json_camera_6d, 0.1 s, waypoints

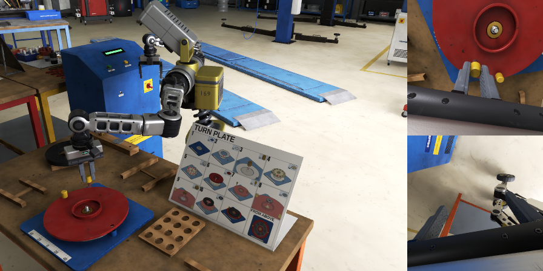R -307 -348 2038, -2 89 45, 100 -1 6, 104. L -389 140 1176, -1 89 46, -87 21 -44, 18. Base. Camera 793, 1 -89 -45
{"right": {"position": [-0.307, -0.348, 2.038], "rotation": [-0.057, -0.454, 0.889, 0.998, -0.012, 0.059], "gripper": 0.104}, "left": {"position": [-0.389, 0.140, 1.176], "rotation": [0.490, 0.407, -0.771, -0.872, 0.215, -0.441], "gripper": 0.018}, "base": [0.000, 0.000, 0.000]}

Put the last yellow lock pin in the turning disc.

{"right": {"position": [-0.306, -0.348, 2.038], "rotation": [-0.053, -0.456, 0.889, 0.998, -0.010, 0.054], "gripper": 0.104}, "left": {"position": [-0.319, 0.177, 1.083], "rotation": [0.519, 0.391, -0.760, -0.855, 0.223, -0.469], "gripper": 0.000}, "base": [0.000, 0.000, 0.000]}
